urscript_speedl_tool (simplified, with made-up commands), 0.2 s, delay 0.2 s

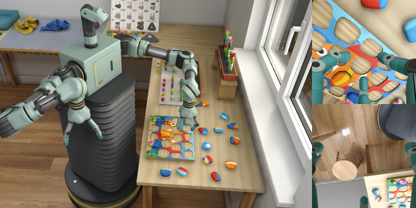R -294 919 931, 0 100 0, 69 0 73, 142, tips 0 -82 147, 71 41 147, -71 41 147. L 186 1098 1170, 0 100 0, 91 0 -42, 53, tips 0 34 146, 30 -17 146, -29 -17 146. Base. Camera 1181, 2 63 78, 100 -2 0

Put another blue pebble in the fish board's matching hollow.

right: speedl(in_tool([0.000, 0.000, 0.000, 0.00, 0.00, 0.00]), a=5)
right: rq_move(0)
right: set_thumb([0.000, 0.000, 0.000])
right: set_index([0.000, 0.000, 0.000])
right: set_middle([0.000, 0.000, 0.000])
left: speedl(in_tool([0.151, 0.112, 0.068, -0.01, 0.03, 0.16]), a=5)
left: rq_move(160)
left: set_thumb([0.000, 0.000, 0.000])
left: set_index([0.000, 0.000, 0.000])
left: set_middle([0.000, 0.000, 0.000])
set_base([0.000, 0.000, 0.00])
